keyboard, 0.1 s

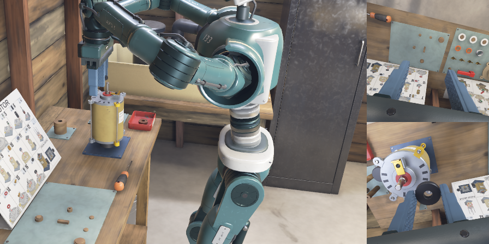R -242 599 1587, 0 100 1, -11 1 -99, 37. L -188 463 1137, 0 100 1, -12 0 -99, 55. Base. Camera 921, 3 43 90, 100 -7 0

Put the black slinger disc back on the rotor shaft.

R> d4 r1 w15 x10
